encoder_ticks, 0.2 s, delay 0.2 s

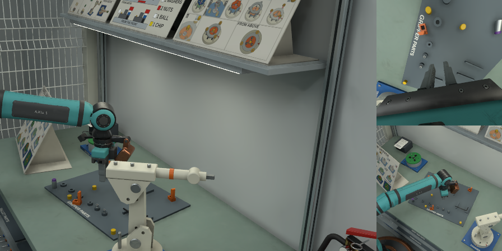R joints 41 -1 100 1 81 22, 511 -382 114, 0 1 -100, 89 46 1, 21. Base. Camera -455 -1405 797, 78 54 -33, 58 -81 4
2509,2042,3186,2054,2965,2300,21,0,0,2048

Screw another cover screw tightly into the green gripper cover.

2598,2050,3237,2048,2907,2065,21,0,0,2048
